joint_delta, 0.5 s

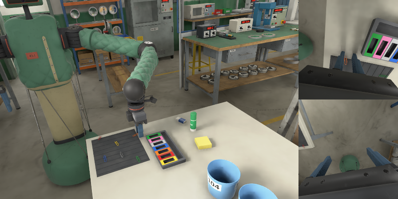R joints 95 39 -84 97 94 -98 58, 816 -156 228, 0 0 -100, 0 -100 0, 110. L joints 77 45 -81 81 81 -88 120, 909 343 10, 0 0 -100, 100 -9 0, 23. Torso joints 582. Camera 1589 117 539, -82 34 -46, 42 90 -8

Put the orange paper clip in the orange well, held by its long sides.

L499503501508501499504493
